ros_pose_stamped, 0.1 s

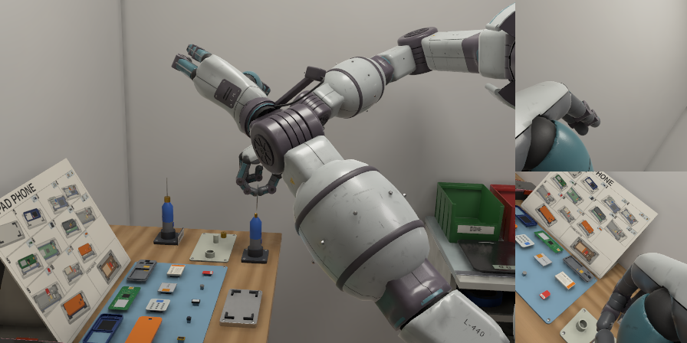R 637 -282 168, 10 4 -99, 93 34 11, 0, tips 24 47 132, 28 64 135, 9 56 79. L 633 106 515, 16 -99 0, -89 -14 -43, 119, tips 21 14 152, 30 -130 154, 6 -130 154. Base. Camera 423 1155 630, 14 -95 -27, -99 -15 2
right_pose: {position: {x: 0.6365, y: -0.2824, z: 0.1679}, orientation: {x: 0.573, y: 0.818, z: 0.046, w: 0.032}}
right_gripper: {position: 0.0000}
right_thumb: {thumb_x: 0.0238, thumb_y: 0.0470, thumb_z: 0.1325}
right_index: {index_x: 0.0279, index_y: 0.0643, index_z: 0.1348}
right_middle: {middle_x: 0.0086, middle_y: 0.0557, middle_z: 0.0791}
left_pose: {position: {x: 0.6332, y: 0.1061, z: 0.5154}, orientation: {x: 0.425, y: -0.564, z: 0.626, w: 0.331}}
left_gripper: {position: 0.1190}
left_thumb: {thumb_x: 0.0214, thumb_y: 0.0135, thumb_z: 0.1519}
left_index: {index_x: 0.0299, index_y: -0.1296, index_z: 0.1536}
left_middle: {middle_x: 0.0058, middle_y: -0.1301, middle_z: 0.1545}
base: {forward: 0.0000, left: 0.0000, turn_left: 0.000}

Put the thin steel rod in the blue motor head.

right_pose: {position: {x: 0.6359, y: -0.2833, z: 0.1654}, orientation: {x: 0.574, y: 0.817, z: 0.046, w: 0.032}}
right_gripper: {position: 0.0004}
right_thumb: {thumb_x: 0.0250, thumb_y: 0.0527, thumb_z: 0.1301}
right_index: {index_x: 0.0289, index_y: 0.0587, index_z: 0.1319}
right_middle: {middle_x: 0.0086, middle_y: 0.0558, middle_z: 0.0792}
left_pose: {position: {x: 0.6328, y: 0.1060, z: 0.5159}, orientation: {x: 0.424, y: -0.564, z: 0.626, w: 0.331}}
base: {forward: 0.0001, left: 0.0000, turn_left: 0.000}
